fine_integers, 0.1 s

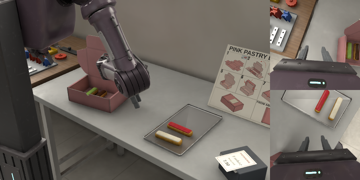R 321 -250 111, 12 -32 -94, -94 -35 0, 41. L 418 314 164, 49 0 -87, 1 -100 0, 46. Base. Camera -761 -818 836, 77 41 -48, 46 -89 -2
32059,-24962,11097,23919,-16586,4306,4149,41802,31431,16411,-30376,-121,-7899,4624,0,0,0

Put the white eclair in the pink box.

29952,-30466,11140,21887,-18647,3908,4149,41792,31443,16419,-30387,-129,-7901,4624,1,-11,-2
